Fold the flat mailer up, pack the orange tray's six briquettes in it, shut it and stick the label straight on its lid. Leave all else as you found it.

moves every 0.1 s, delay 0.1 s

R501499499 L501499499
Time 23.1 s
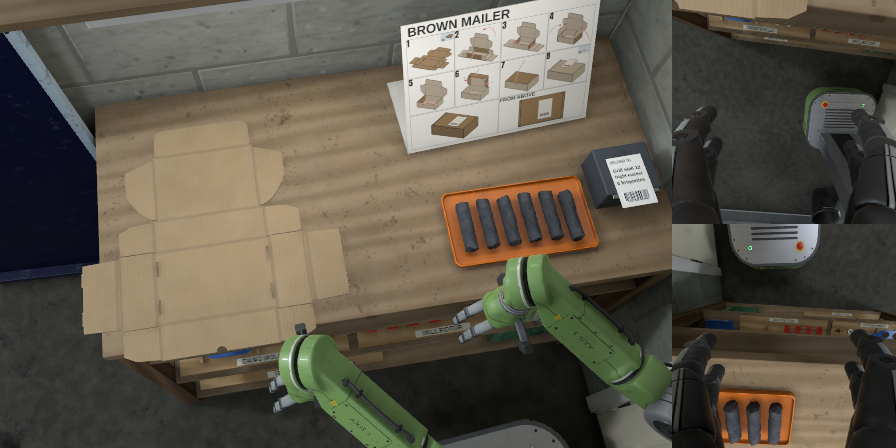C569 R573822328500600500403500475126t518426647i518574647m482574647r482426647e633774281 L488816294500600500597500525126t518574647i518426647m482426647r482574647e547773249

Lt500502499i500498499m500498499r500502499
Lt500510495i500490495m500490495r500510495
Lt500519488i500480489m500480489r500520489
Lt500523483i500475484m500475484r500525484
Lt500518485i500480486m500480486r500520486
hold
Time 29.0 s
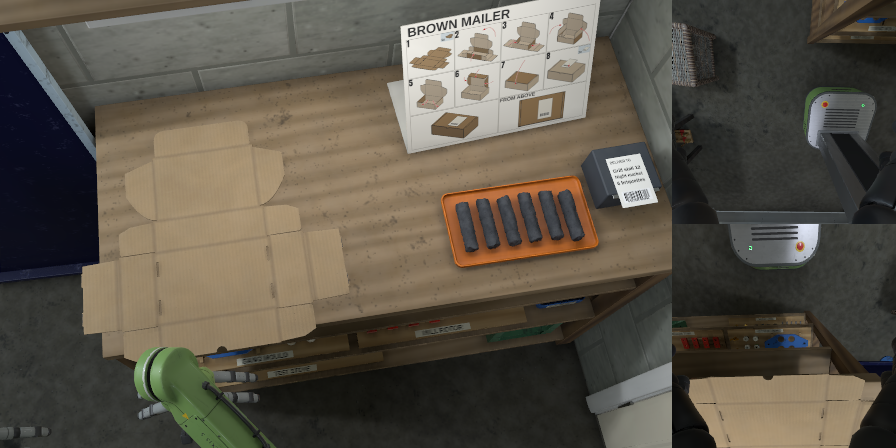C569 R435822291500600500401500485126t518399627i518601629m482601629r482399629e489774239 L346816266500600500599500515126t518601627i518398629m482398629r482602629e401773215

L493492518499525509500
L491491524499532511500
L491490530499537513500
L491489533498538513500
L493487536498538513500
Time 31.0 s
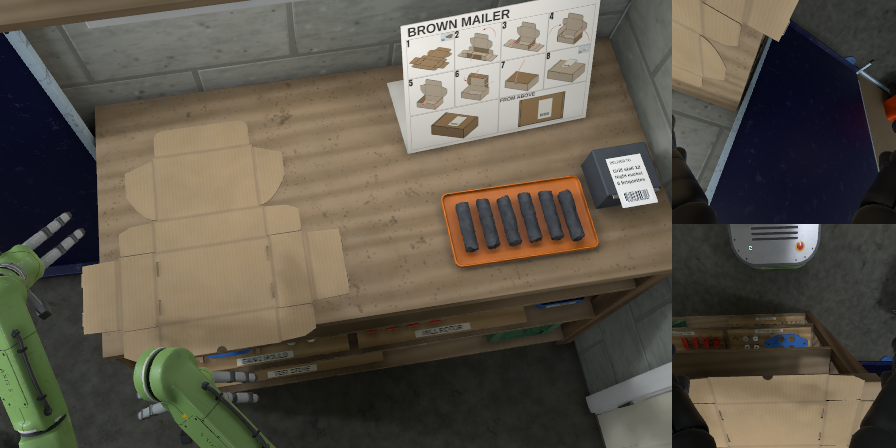C569 R435822291500600500401500485126t518399627i518601629m482601629r482399629e490774239 L360790350478580555415512449126t518601627i518398629m482398629r482602629e394778250

L529493525499529509500
L521494517500520506500
L511497508500511503500
L505498502
hold
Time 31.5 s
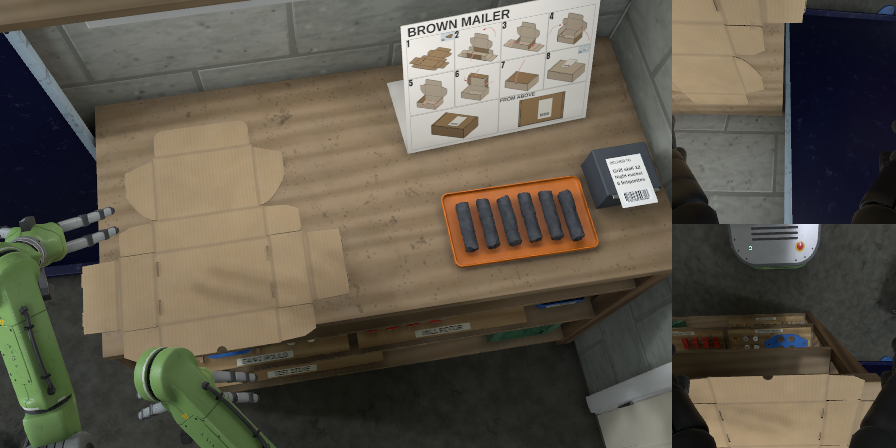C569 R435822291500600500401500485126t518399627i518601629m482601629r482399629e490774239 L371788361490579560401500484126t518601627i518398629m482398629r482602629e395774257

Le500507502
hold
L501499499
hold
R502500501501499500500
R504500506503497499500
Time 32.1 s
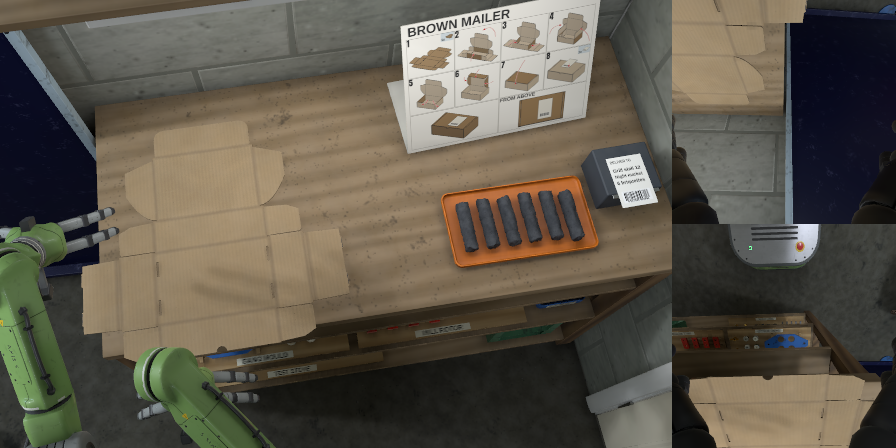C569 R435822291500600500401500485126t518399627i518601629m482601629r482399629e490774239 L371788360490579560401500484126t518601627i518398629m482398629r482602629e395775257

R508500513506495497500
R512500521508492495500
R516499529511489493500
R519497536514486491500
R523494543517482488500
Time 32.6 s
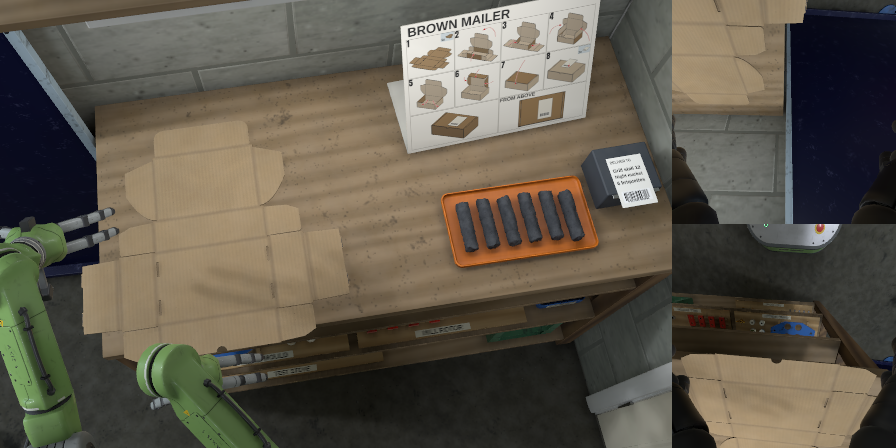C569 R439822300506599511404509474126t518399627i518601629m482601629r482399629e489774239 L371788360490579560401500484126t518601627i518398629m482398629r482602629e395775257

R527489549518479484500
R530483554519476479500
R533477557520474475500
R534470559520472470500
R534462560520471464500e501497504 Le500501501
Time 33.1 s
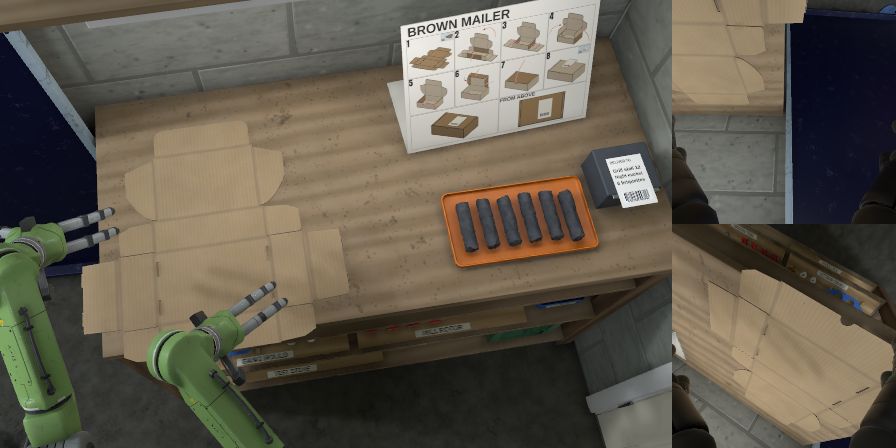C569 R453816327523586545428547448126t518399627i518601629m482601629r482399629e489775241 L371788360490579560401500484126t518601627i518398629m482398629r482602629e395775257

R531453559519470457500
R527446556517470451500
R520440551515471446500
R513437545513472439500
R503437539511474434500
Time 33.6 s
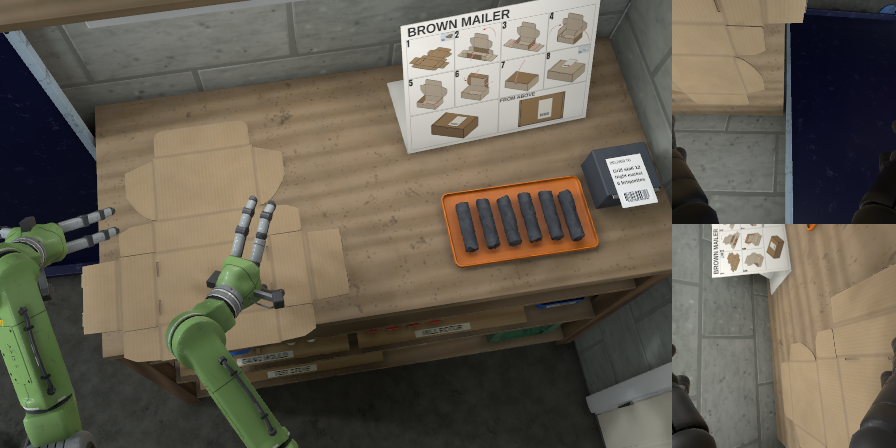C569 R469787360539535585525585454126t518399627i518601629m482601629r482399629e490773245 L371788360490579560401500484126t518601627i518398629m482398629r482602629e395775257

R493440533510477429500
R482447528509480425500
R472458522508483422500
R465471517507485419500
R461486513507487418500
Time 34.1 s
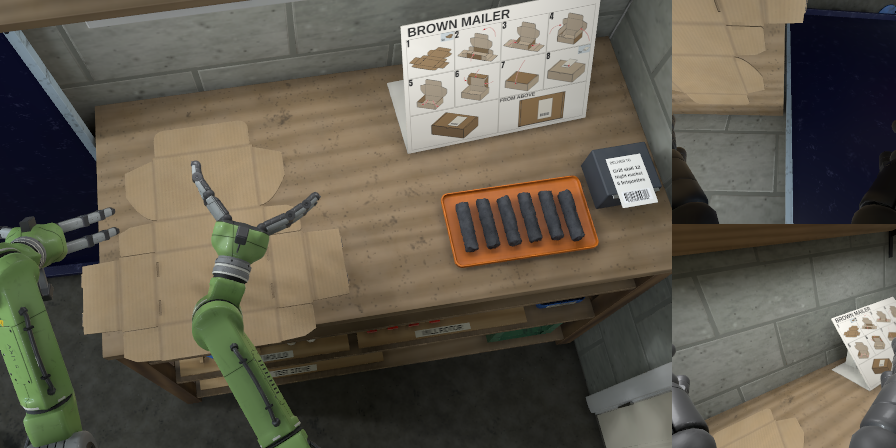C569 R460759376513483598599493486126t518399627i518601629m482601629r482399629e491772248 L371788360490579560401500484126t518601627i518398629m482398629r482602629e395775257

R460503509508488416500e505501507
R462521506508488416500e505503508
R468536504507487418500e505502508
R477537505506486425500e504499510
R489536505505486434500e504497512
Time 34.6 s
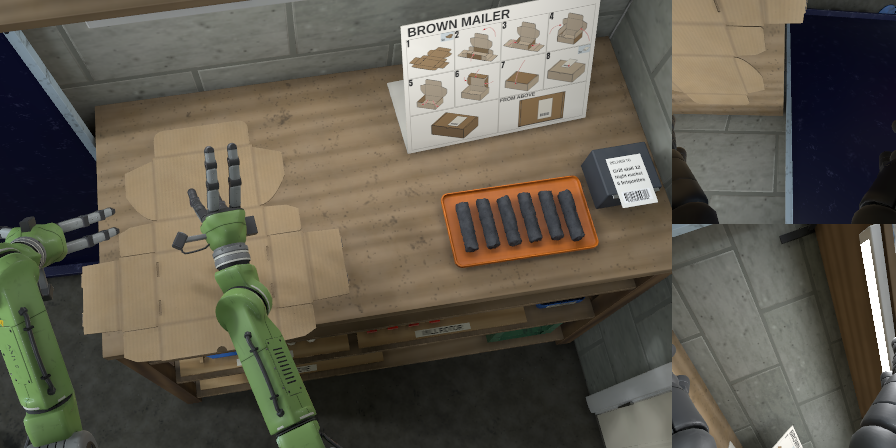C569 R441765380468485594520402491126t518399627i518601629m482601629r482399629e493771251 L371788360490579560401500484126t518601627i518398629m482398629r482602629e395776257

R500535505503485440500e504496513
R511538503501486444500e504494513
R523541502499487446500
R532536501496488452500
R538520502492491463500
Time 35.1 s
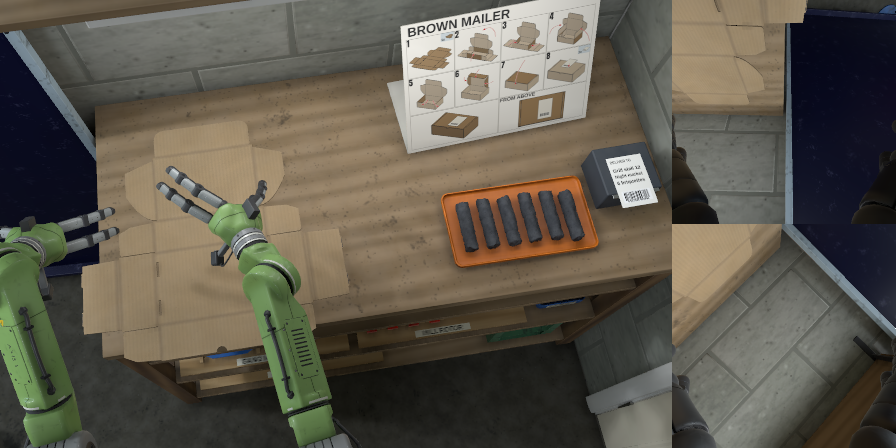C569 R442787383451527583427436478126t518399627i518601629m482601629r482399629e495769256 L371788360490579560401500484126t518601627i518398629m482398629r482602629e395775257

R541504503489496473500
R543495502489499479500
R544494499489501481500
R544493497489501483500
R542492495490502485500
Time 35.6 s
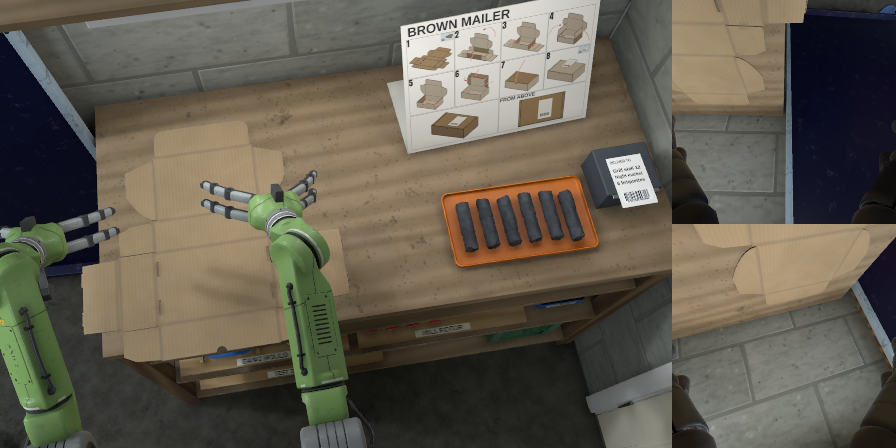C569 R463792384467560573406476477126t518399627i518601629m482601629r482399629e498762262 L371788360490579560401500484126t518601627i518398629m482398629r482602629e395775257

R539492494491502487500
R534493493492503488500
R529493493493503490500
R523493494495502493500
R517495494496502495500
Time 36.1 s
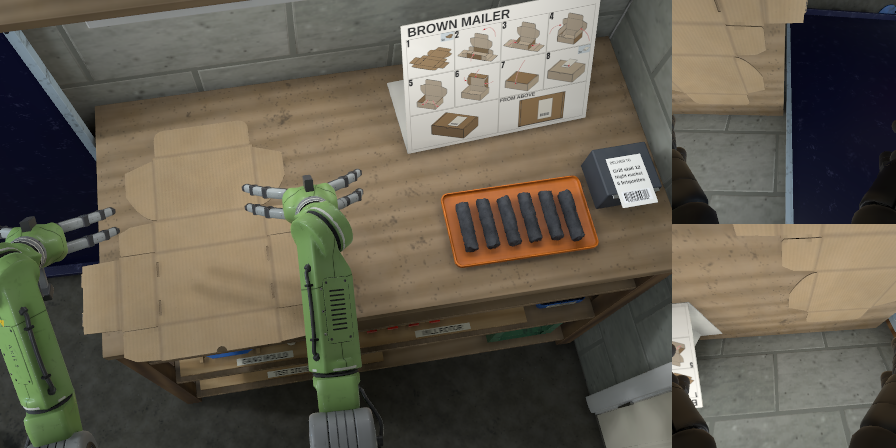C569 R483789381485576563402495482126t518399627i518601629m482601629r482399629e501755265 L371788360490579560401500484126t518601627i518398629m482398629r482602629e395775257

R511496496497501496500
R505497498
hold
hold
R500500498
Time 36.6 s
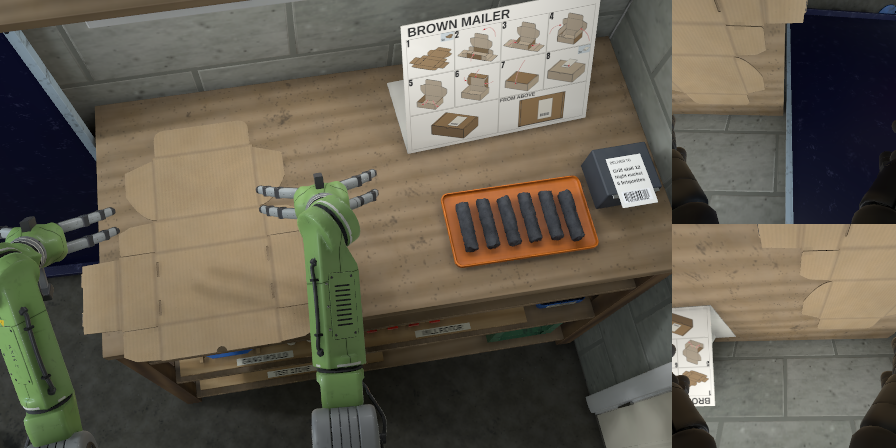C569 R488788380490579560401500484126t518399627i518601629m482601629r482399629e501753266 L371788360490579560401500484126t518601627i518398629m482398629r482602629e395775257

hold
R500501498e500500501 L500501499e500504502
R500507499e500506501 L500507499e500510502
R500516499e500515502 L500516499e500518502
R500523500e500522502 L500523499e500522501
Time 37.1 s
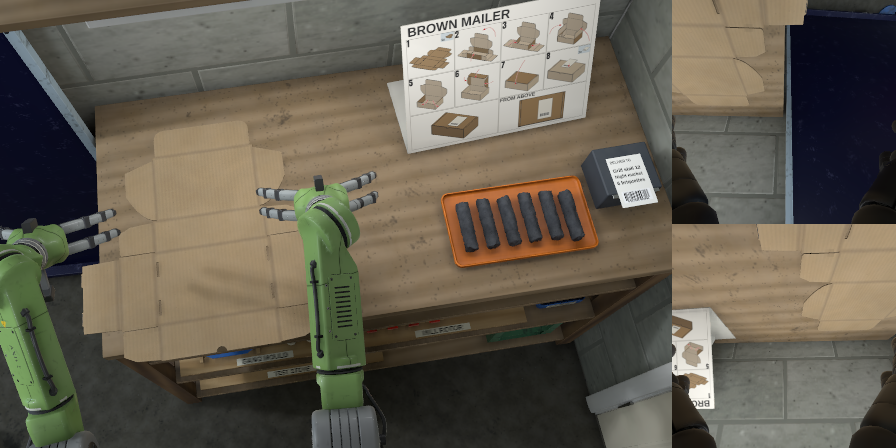C569 R488790380490579560401500484126t518399627i518601629m482601629r482399629e501754266 L371790360490579560401500484126t518601627i518398629m482398629r482602629e395777257

R500528499e500526501 L501528499e500525499
R500528499e500526501 L501527499e500525499
R500525498e500524501 L501524499e500524500
R501520499e500522501 L500520499e500522501
R501514499e500519502 L500515499e499519503
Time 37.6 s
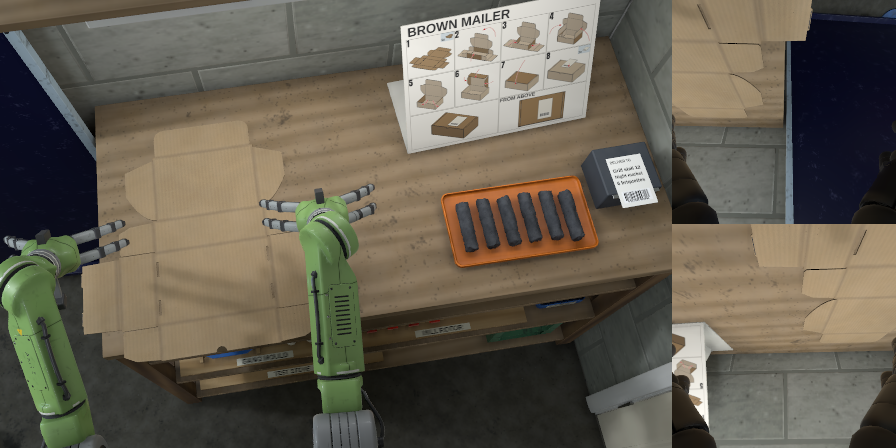C569 R488804380490579560401500484126t518399627i518601629m482601629r482399629e501767266 L371804360490579560401500484126t518601627i518398629m482398629r482602629e395790257

Re500512502 Le499511503
hold
hold
R500500498
hold
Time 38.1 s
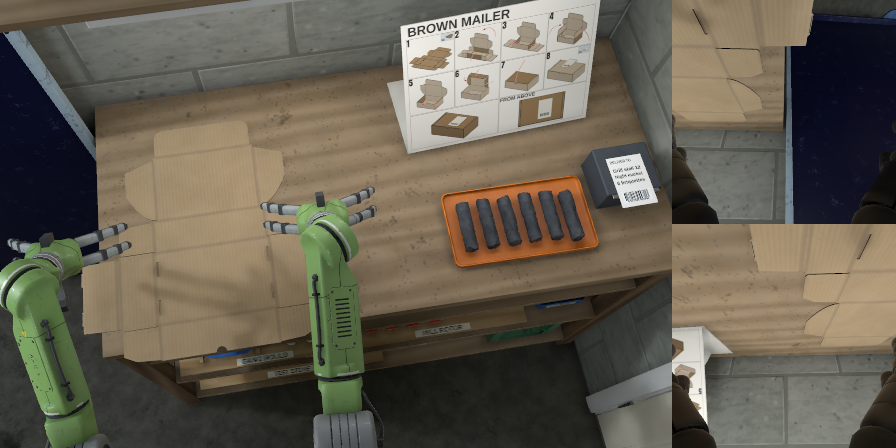C569 R488807380490579560401500484126t518399627i518601629m482601629r482399629e501772266 L371806360490579560401500484126t518601627i518398629m482398629r482602629e395795258

R500501499t500503502i500497502m500497502r500503502 L500501499t500497502i500503502m500503502r500497502
R499505502t500509507i500490506m500490506r500510506 L500505502t500492507i500509505m500510505r500490505
R499509504t500512509i500487508m500487508r500513508 L499509504t500488510i500513508m500513508r500487508
R499511505t500511509i500487508m500487508r500513508 L499511505t500488510i500512508m500512508r500487508
R500513505t500512509i500489508m500489508r500511508 L499512505t500488509i500512508m500512509r500488509
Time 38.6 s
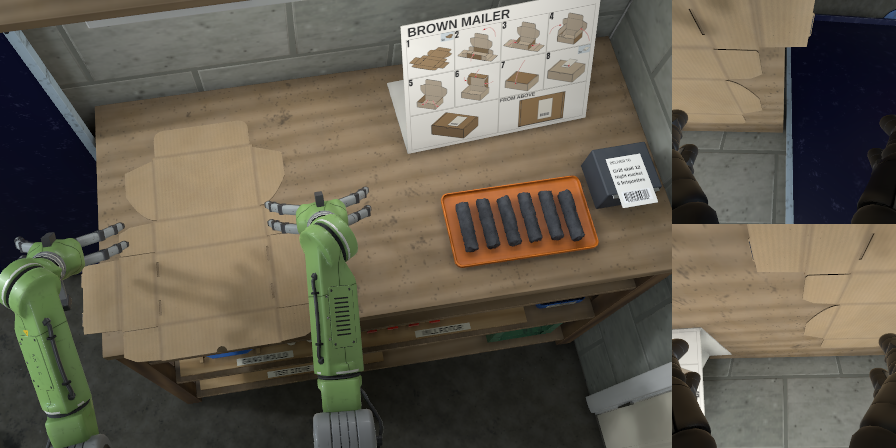C569 R488810381490579560401500484126t518410636i518590636m482590636r482410636e501773267 L371810362490579560401500484126t518590636i518409636m482409636r482590636e394795258

R499513506t500510507i500488508m500488508r500512508 L499513506t500488508i500512508m500512508r500488508
R499514506t500511507i500489507m500489507r500511507 L500514507t500489507i500513508m500513508r500488507
R499516508t500510506i500487506m500487506r500513506 L499516508t500490505i500512506m500514505r500487505
R499519509t500508504i500488504m500488504r500512504 L499519509t500492503i500512504m500513504r500488504
R499521509t500507502i500489502m500489502r500511502 L498521510t500493502i500511502m500511502
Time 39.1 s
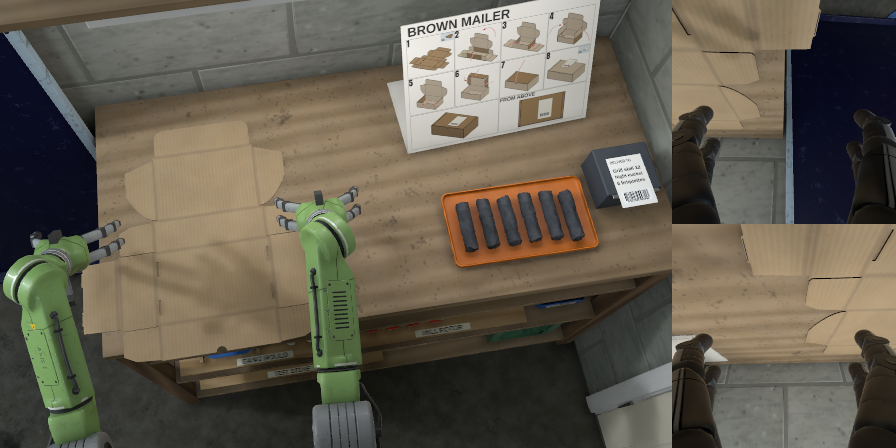C569 R487817385490579560401500484126t518424646i518575646m482575646r482425646e501774270 L370817366491579560401500484126t518575646i518425646m482426646r482574645e394796259

R498520509t500507500i500489500m500489500r500511500 L499520510t500495501i500511501m500511501r500490501
R498517508t500506500i500489500m500489500r500511500 L499517508t500495500i500512500m500512500r500488500
R499514507t500506500i500489500m500489500r500511500 L499515507t500494500i500511500m500511500r500489500
R500513505t500509500i500488500m500488500r500512500 L499512506t500491500i500511500m500511500r500489500
R500511504t500510500i500488500m500488500r500512500 L499511505t500491500i500511500m500511500r500488500
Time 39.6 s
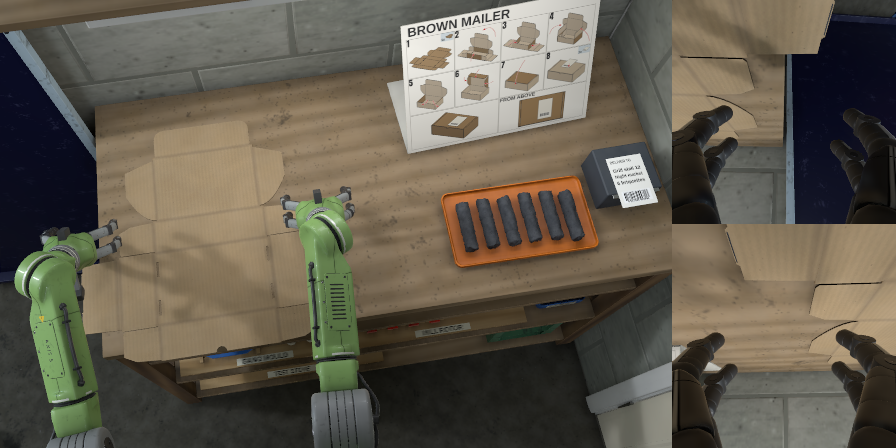C569 R486827390490579560401500484107t518435647i518558647m482558647r482442647e500776275 L369827371490579560401500484106t518565647i518443647m482443647r482558647e394796260

R499510504t500509500i500489500m500489500r500511500 L500510504t500491500i500511500m500511500r500488500
R499509504t500508500i500488500m500488500r500512500 L499509504t500492500i500511500m500511500r500489500
R499506503t500508500i500488500m500488500r500512500 L500506502t500491500i500511500m500511500r500488500
Rt500509500i500488500m500488500r500512500 L500502500t500491500i500511500m500512500r500488500
Rt500510500i500488500m500488500r500512500 Lt500490500i500512500m500512500r500488500
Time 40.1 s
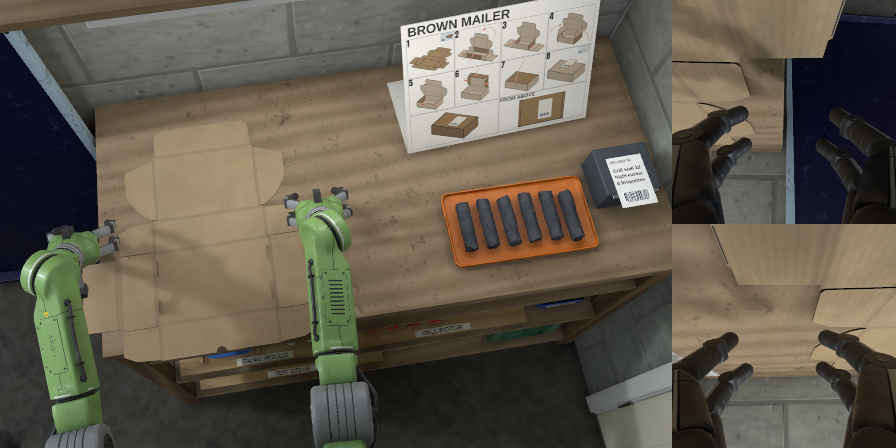C569 R486832393490579560401500484072t518450647i518538647m482538647r482462647e500777278 L369832373490579560401500484073t518549647i518460647m482461647r482539647e394796262

Rt500510500i500488500m500488500r500512500 Lt500490500i500512500m500512500r500488500
Rt500510500i500488500m500488500r500512500 Lt500491500i500512500m500512500r500488500
Rt500511500i500489500m500489500r500511500 Lt500490500i500512500m500511500r500488500
R501499498t500512500i500494500m500494500r500505500 Lt500488500i500506500m500506500r500494500
Rt500512500i500496500m500496500r500504500 L500498499t500487500i500505500m500504500r500495500
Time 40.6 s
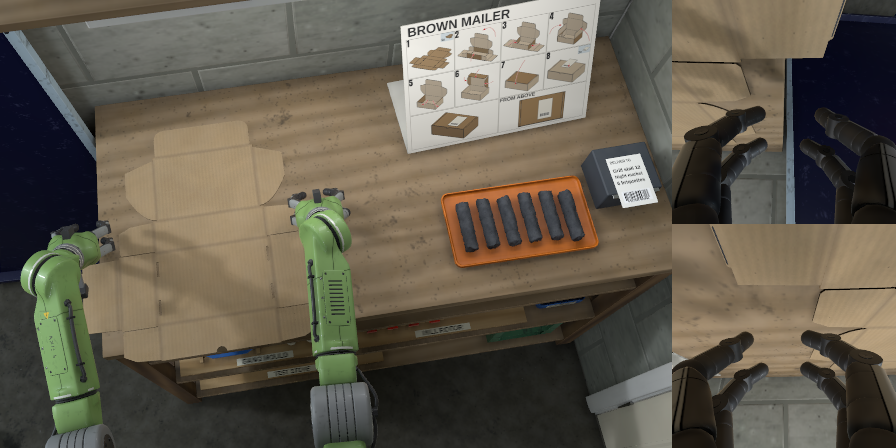C569 R486831392490579560401500484043t518465647i518523647m482524647r482476647e500777277 L369831373490579560401500484045t518536647i518475647m482476647r482524647e394796262

Rt500512500 Lt500487500
Rt500508498i500486496m500486496r500514496 Lt500492497i500514496m500513496r500486496
Rt500502500i500499500m500499500r500501500 Lt500497500i500501500m500501500r500499500
Rt500502500i500502500m500502500 Lt500498500i500499500m500499500
R501505497 L501505497t500499501
